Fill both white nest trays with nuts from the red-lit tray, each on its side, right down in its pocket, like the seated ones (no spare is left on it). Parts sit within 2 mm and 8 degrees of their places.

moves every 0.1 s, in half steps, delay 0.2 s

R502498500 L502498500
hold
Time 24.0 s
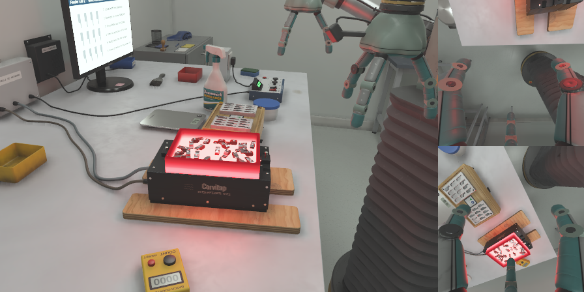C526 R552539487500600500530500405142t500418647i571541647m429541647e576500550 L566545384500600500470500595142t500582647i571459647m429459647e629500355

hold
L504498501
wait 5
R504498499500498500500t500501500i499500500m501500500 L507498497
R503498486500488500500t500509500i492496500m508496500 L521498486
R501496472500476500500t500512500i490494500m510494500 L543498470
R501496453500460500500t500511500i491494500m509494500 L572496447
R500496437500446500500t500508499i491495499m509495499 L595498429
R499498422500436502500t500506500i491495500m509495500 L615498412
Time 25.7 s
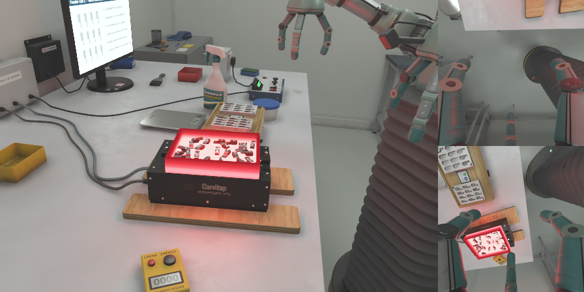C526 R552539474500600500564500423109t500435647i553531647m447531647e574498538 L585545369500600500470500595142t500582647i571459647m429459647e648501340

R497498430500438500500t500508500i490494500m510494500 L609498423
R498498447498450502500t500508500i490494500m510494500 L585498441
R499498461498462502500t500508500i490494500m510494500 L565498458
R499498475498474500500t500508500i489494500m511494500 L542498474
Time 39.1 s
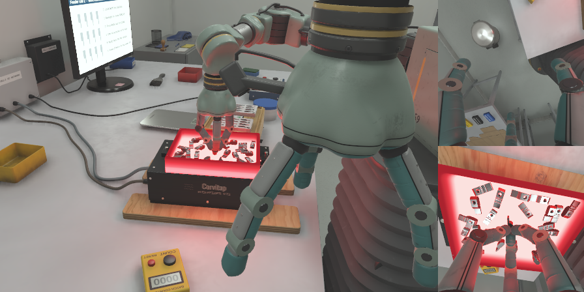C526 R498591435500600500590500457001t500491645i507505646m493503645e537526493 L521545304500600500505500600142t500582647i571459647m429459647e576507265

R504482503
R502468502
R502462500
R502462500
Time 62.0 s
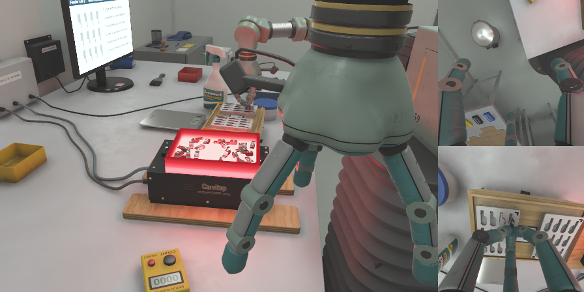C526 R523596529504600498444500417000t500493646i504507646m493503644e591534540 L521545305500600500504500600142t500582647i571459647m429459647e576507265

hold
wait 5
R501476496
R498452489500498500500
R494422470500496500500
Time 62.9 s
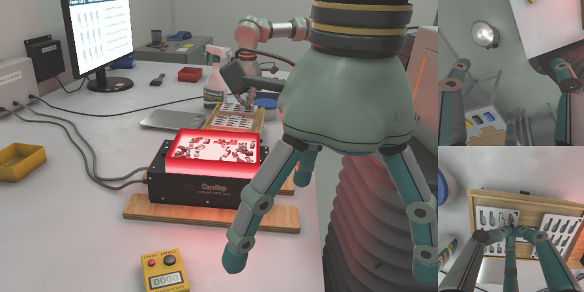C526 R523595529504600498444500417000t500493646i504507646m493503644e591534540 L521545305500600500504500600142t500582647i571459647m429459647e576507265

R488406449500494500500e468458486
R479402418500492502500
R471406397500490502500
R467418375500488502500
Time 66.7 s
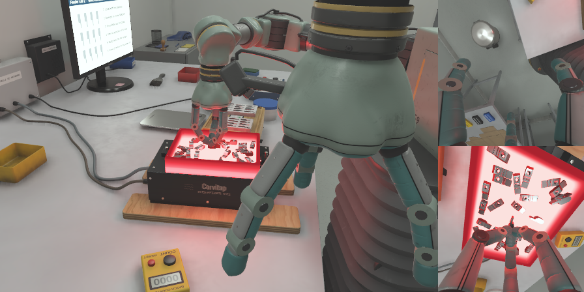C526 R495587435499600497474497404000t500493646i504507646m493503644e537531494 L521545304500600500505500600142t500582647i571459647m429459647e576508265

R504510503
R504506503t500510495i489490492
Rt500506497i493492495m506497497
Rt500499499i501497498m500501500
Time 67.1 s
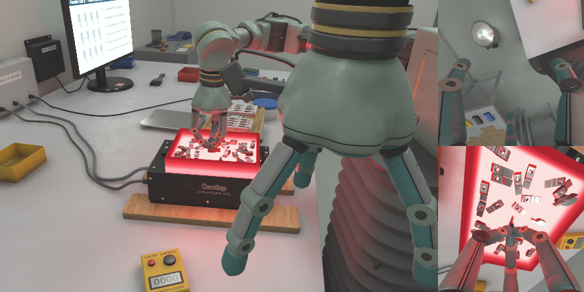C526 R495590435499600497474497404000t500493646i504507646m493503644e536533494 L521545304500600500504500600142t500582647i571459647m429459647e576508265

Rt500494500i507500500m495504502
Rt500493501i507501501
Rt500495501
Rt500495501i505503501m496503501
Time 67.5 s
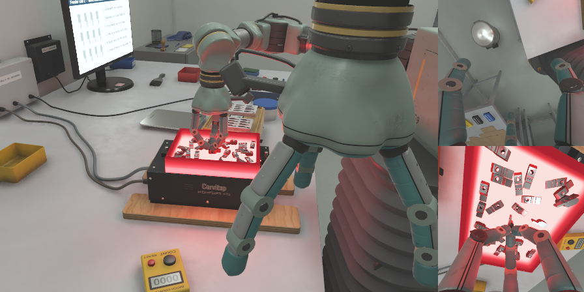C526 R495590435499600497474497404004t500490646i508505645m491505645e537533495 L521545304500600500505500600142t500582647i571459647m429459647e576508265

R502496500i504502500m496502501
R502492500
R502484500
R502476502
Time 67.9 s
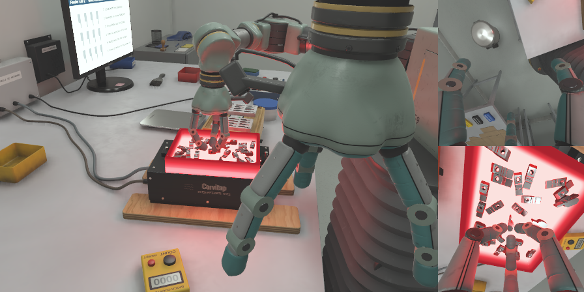C526 R495590435499600497474497404016t500484647i514508646m486508647e537533495 L521545304500600500504500600142t500582647i571459647m429459647e576508265

R502472502
R504472503
R504478503
R502484502
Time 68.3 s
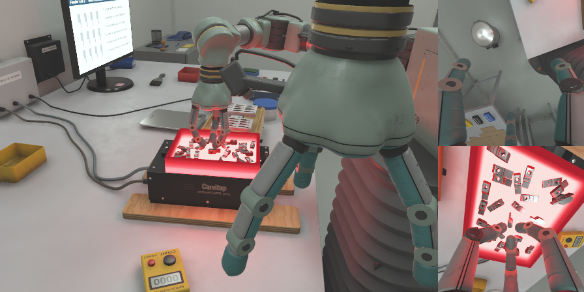C526 R495587435499600497474497404018t500483647i515509646m485508647e537531494 L521545304500600500504500600142t500582647i571459647m429459647e576508265

hold
hold
hold
R504500501502508500500
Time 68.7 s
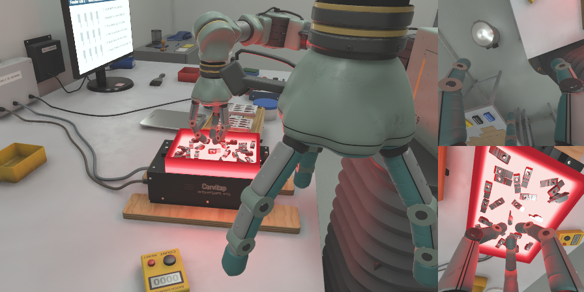C526 R495585435499600497474497404018t500483647i515509646m485508647e537529494 L521545304500600500504500600142t500582647i571459647m429459647e576508265

R506504503502518498500
R507508504504530499500
R507512505505538497500
R506516503502530498500
R506518503
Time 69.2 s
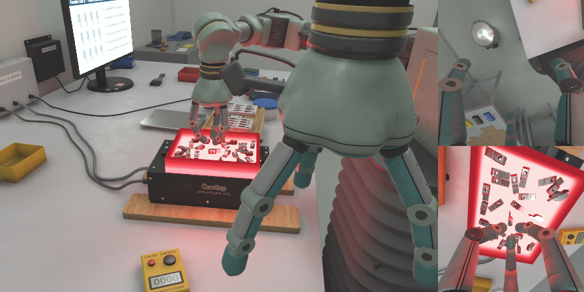C526 R495586435499600499466498406018t500483647i515509646m485508647e536530494 L521545304500600500504500600142t500582647i571459647m429459647e576508265

R504518503
R504516503500502500500
R502514502
R502510500t500505499i497498500m504498499
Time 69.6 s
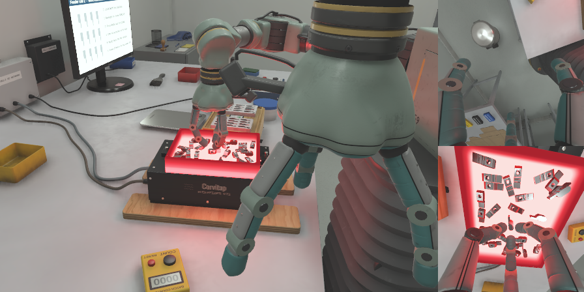C526 R496589436500600500454500411018t500483647i515509646m485508647e536532494 L521545304500600500504500600142t500582647i571459647m429459647e576508265

Rt500506499i496498500m505497499
Rt500506500i496498500m505498500
Rt500504500i496497500m504498500
Rt500504500i496497500m504498500
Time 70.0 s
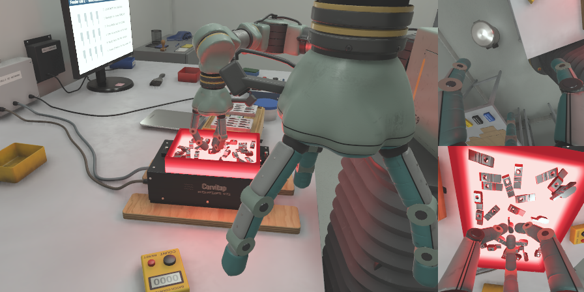C526 R496591436500600500454500411012t500487646i513508647m488507646e536534494 L521545304500600500505500600142t500582647i571459647m429459647e576508265

Rt500505500i496497500m504497500
Rt500505500i496498500m504497500
Rm504497500
Rt500503498i495497497m504498497
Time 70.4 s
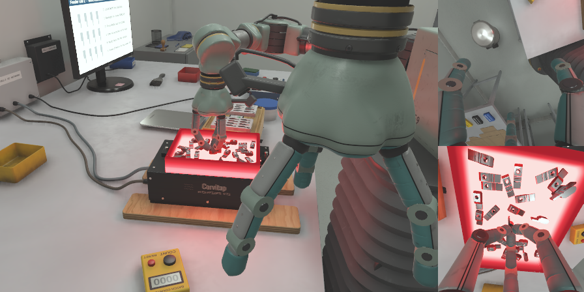C526 R496591435500600500454500411002t500492647i509505647m492505647e536534494 L521545304500600500504500600142t500582647i571459647m429459647e576508265

Rt500507496i491494494m509495494
Rt500511493i486491490m513492490
hold
Rm513492491
hold
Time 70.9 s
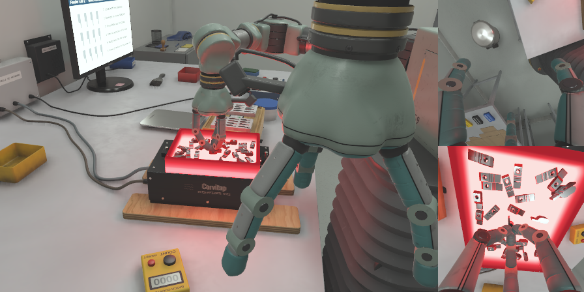C526 R496591435500600500454500411000t500493647i508505647m493504647e536533494 L521545304500600500504500600142t500582647i571459647m429459647e576508265

hold
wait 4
R504492503
R504482503
R502470502
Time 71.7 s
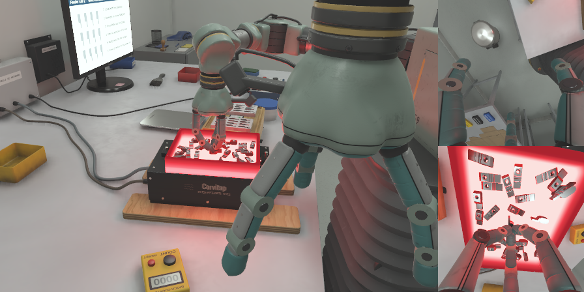C526 R496591435500600500454500411000t500493647i508505647m493504646e536534494 L521545304500600500505500600142t500582647i571459647m429459647e576508265

R502460502
R502462502
R502468502
R502478500
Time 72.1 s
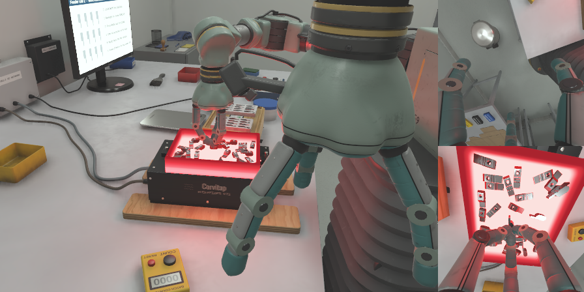C526 R496587436500600500454500411000t500493647i507506647m494504646e536531494 L521545304500600500505500600142t500582647i571459647m429459647e576508265

R502484500
hold
hold
hold
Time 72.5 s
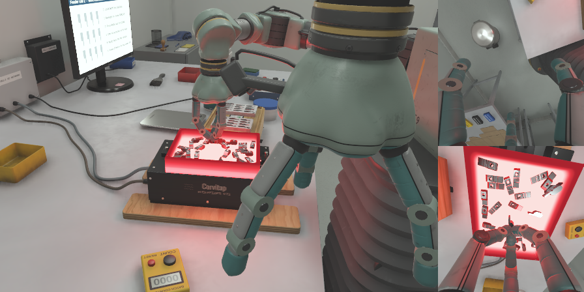C526 R496583436500600500454500411000t500493647i507506647m494504646e536529493 L521545304500600500504500600142t500582647i571459647m429459647e576508265

hold
R506478513
R509458526500502500500
R519442559500504500500
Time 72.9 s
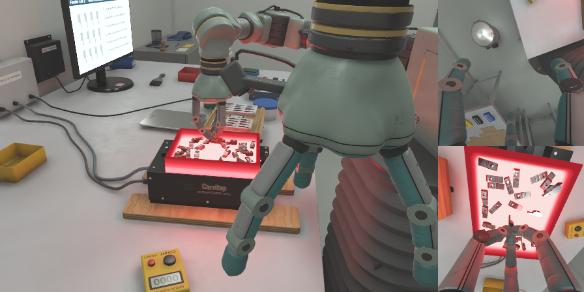C526 R496583436500600500454500411000t500493647i507506647m494504646e536528493 L521545304500600500504500600142t500582647i571459647m429459647e576508265

R527440589500506500500
R535448621498508500500
R542458641498510498500
R545472654498510498500
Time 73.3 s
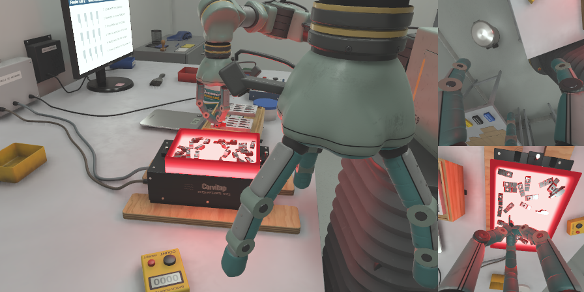C526 R498575445500600500452500412000t500493647i507506647m494503646e540524499 L521545304500600500504500600142t500582647i571459647m429459647e576508265

R547482656500510498500
R547494658500510498500
R547502658500510498500
R547510658498510498500
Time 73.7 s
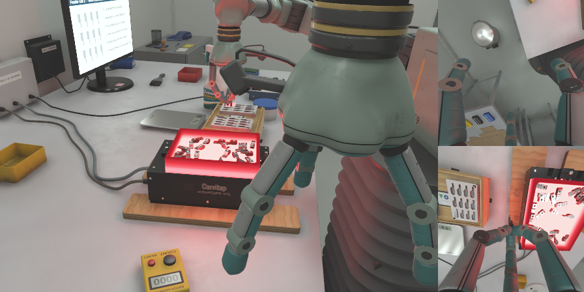C526 R505570469501600499447499415000t500493647i507506647m494503646e554521516 L521545305500600500505500600142t500582647i571459647m429459647e576508265

R547518656500510498500
R547528654500510498500
R546538652500510498500
R544550649500508500500
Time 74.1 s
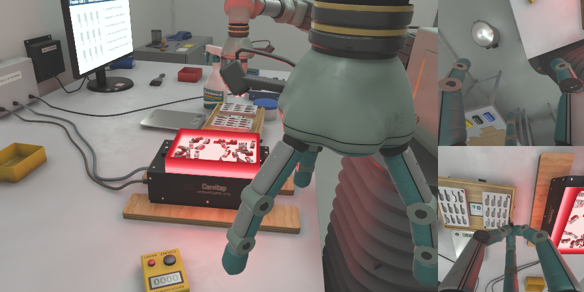C526 R513572495501600498443499418000t500493647i507506647m494503646e571524529 L521545305500600500504500600142t500582647i571459647m429459647e576508265

R542562641500508500500e573528535
R536574619500508500500
R529578593
R519574561
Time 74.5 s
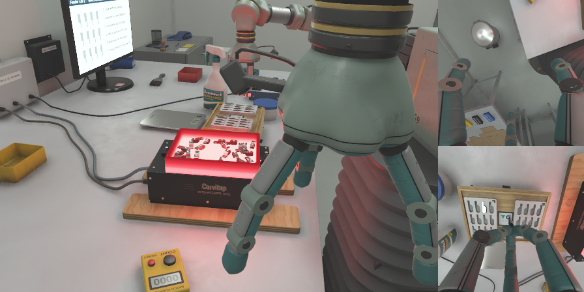C526 R520581519502600498439499421000t500493647i507506647m494503646e585529537 L521545305500600500504500600142t500582647i571459647m429459647e576508266

R513562535502502500500
R507542516
R505526505
hold
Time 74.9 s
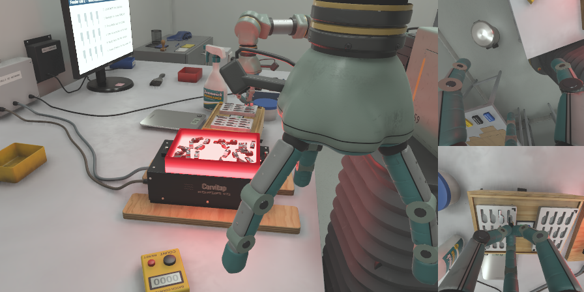C526 R523593529502600498437499422000t500493647i507506647m494503646e592533540 L521545305500600500504500600142t500582647i571459647m429459647e576507266

R502504500500500500500
hold
hold
R502496498
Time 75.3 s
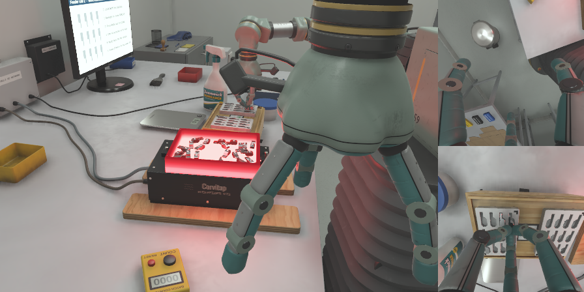C526 R523596529502600498437500423000t500493647i507506647m494503646e592534540 L521545305500600500505500600142t500582647i571459647m429459647e576507266

hold
R502498498
R502502498
R502506498502498498500
R502508498
R500508498
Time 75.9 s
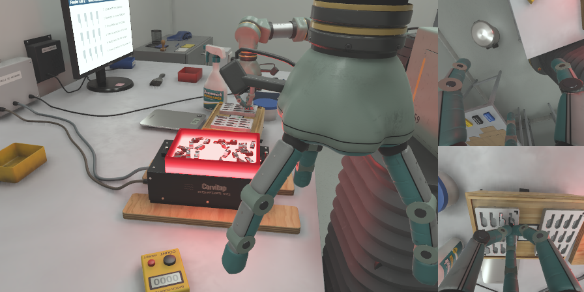C526 R523596529502600498437500422000t500493647i507506647m494503646e592534540 L521545305500600500504500600142t500582647i571459647m429459647e576507266

R502508498500500500500
R502508498
hold
R502506500
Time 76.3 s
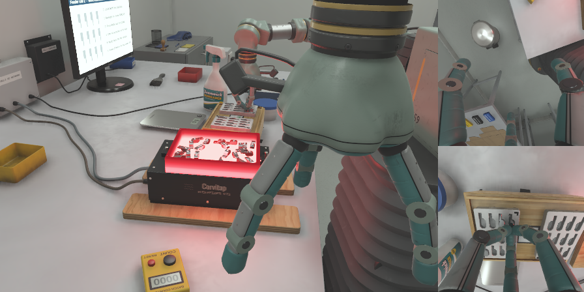C526 R523598529503600499437501422000t500493647i507506647m494503646e591535540 L521545305500600500504500600142t500582647i571459647m429459647e576507266

hold
hold
R502500500
R502492500
R502488500
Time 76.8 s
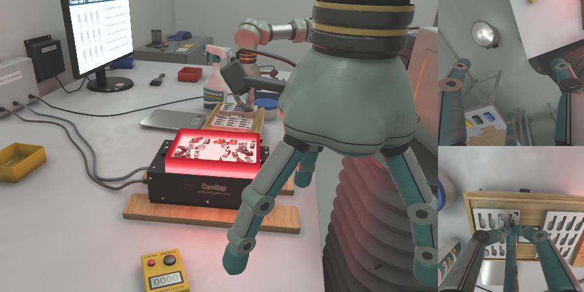C526 R523598529503600499437501422000t500493646i507506647m494504646e591535540 L521545304500600500504500600142t500582647i571459647m429459647e576507266

R502484500
R504484499
hold
R502492498
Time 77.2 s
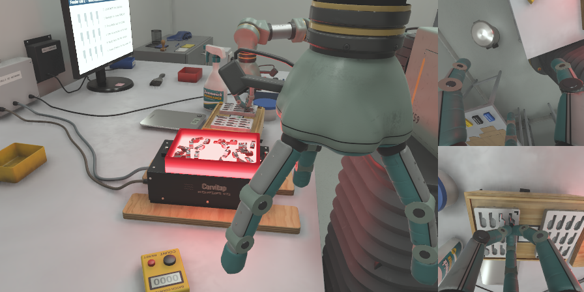C526 R523597529503600498437501422000t500493646i507506647m494504646e591535540 L521545305500600500505500600142t500582647i571459647m429459647e576507266

hold
hold
hold
hold
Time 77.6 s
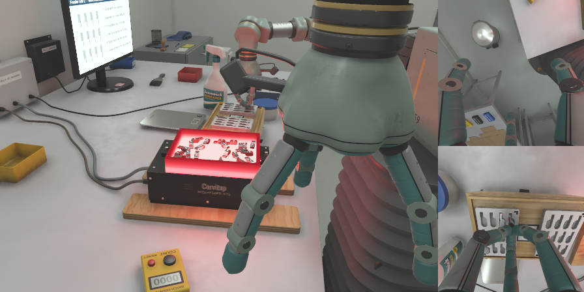C526 R523596529503600498437501422000t500493646i507506647m494504646e592534540 L521545305500600500504500600142t500582647i571459647m429459647e576507266

hold
hold
R503496496
hold
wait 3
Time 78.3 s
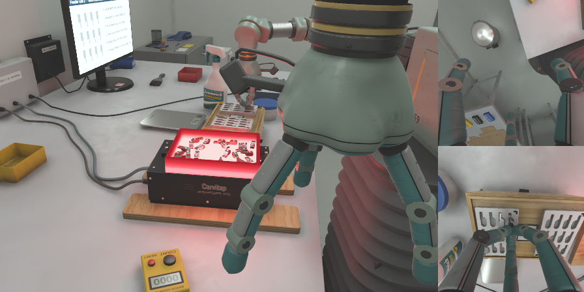C526 R523595529503600498437501422000t500493646i507506647m494504646e591534540 L521545305500600500504500600142t500582647i571459647m429459647e576507266

R502498498
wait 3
R502500498
R502504498
R502506498
R502508500
R502508500
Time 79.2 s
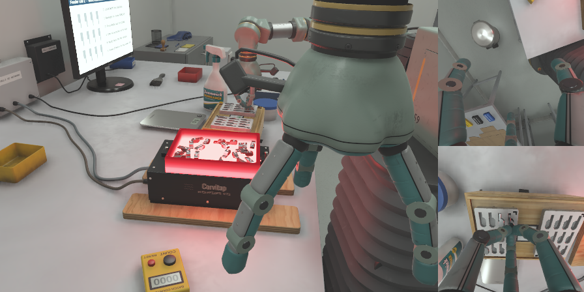C526 R523596529503600498437501422000t500493646i507506647m494504646e592534540 L521545305500600500504500600142t500582647i571459647m429459647e576507266

R502508500
R502506498
hold
R502500498
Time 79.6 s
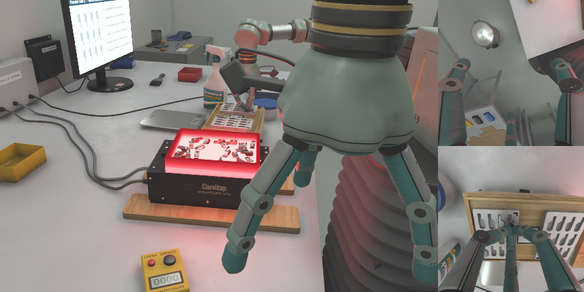C526 R523598529503600498437501422000t500493646i507506647m494504646e591535540 L521545305500600500504500600142t500582647i571459647m429459647e576507266

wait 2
Rt500509495i488491492m511494493
Rt500503497i495495495m504497496
Rt500495500i502499499m497502500
Rt500493500i505501500m494503501
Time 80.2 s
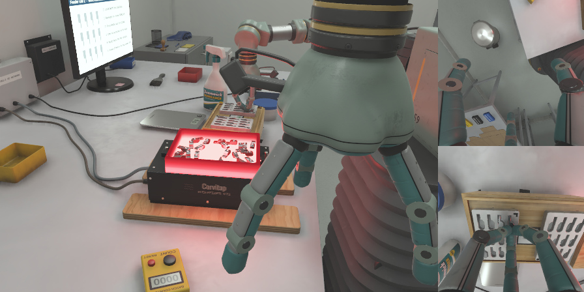C526 R523599529503600498437501422000t500493646i507506647m494504646e591535540 L521545305500600500504500600142t500582647i571459647m429459647e576507266

Ri506502501
Ri504502501
hold
hold
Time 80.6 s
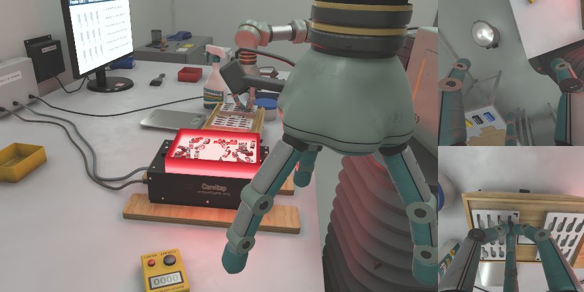C526 R523599529503600498437501422009t500487646i510506646m490506646e591535540 L521545305500600500504500600142t500582647i571459647m429459647e576507266

R500496498t500497500i503501500m497502500
R500492498
R502486498
R502476498i501501500
R496468487500502502500t500494500i506504500m494503500
